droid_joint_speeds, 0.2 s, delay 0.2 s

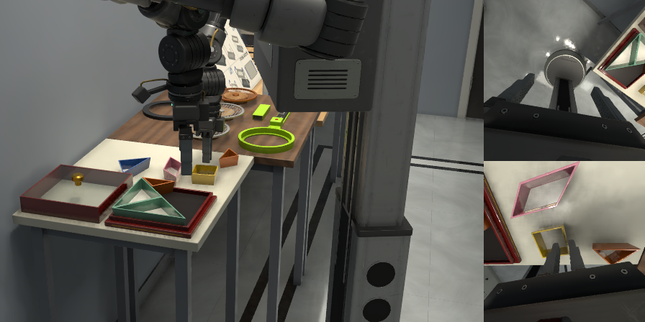R joints 54 80 -118 117 -27 -25 -57, 216 -460 57, 2 10 -100, -23 -97 -10, 18. L joints 104 -1 -112 141 -65 -7 -133, 291 77 284, 0 0 -100, 0 -100 0, 110. Torso joints 883. Camera 327 1362 821, -10 -91 -39, -99 10 2

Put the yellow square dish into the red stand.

[-0.13, -0.12, -0.02, -0.17, 0.19, 0.05, -0.07, 0.84, 0.00, 0.00, 0.00, 0.00, 0.00, 0.00, 0.00, 0.00, 0.000]
